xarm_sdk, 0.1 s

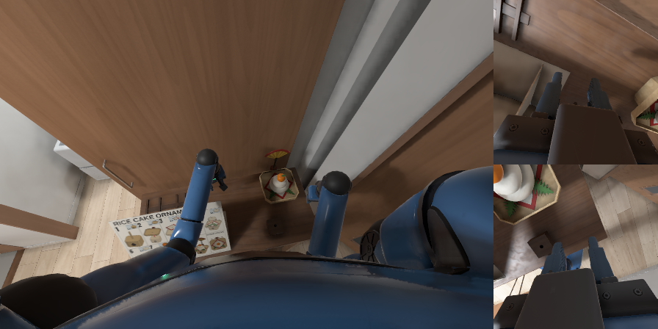R 318 -324 248, 13 -7 -99, -24 -97 3, 36. L 480 70 182, 0 0 -100, 30 -95 0, 40. Base. Camera 98 -11 956, 52 -8 -85, -16 -99 0
right.set_servo_cartesian([317.7, -324.0, 247.7, 178.1, -8.4, -13.4])
right.set_gripper_position(329)
left.set_servo_cartesian([479.9, 70.3, 182.0, 179.8, 0.0, 17.3])
left.set_gripper_position(362)
base.move(0.0, 0.0, 0.0)

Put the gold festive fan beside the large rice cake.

right.set_servo_cartesian([314.2, -327.6, 246.4, 178.5, -8.3, -12.8])
left.set_servo_cartesian([480.1, 70.4, 181.8, 179.8, 0.0, 17.3])
base.move(0.1, 0.1, 0.0)
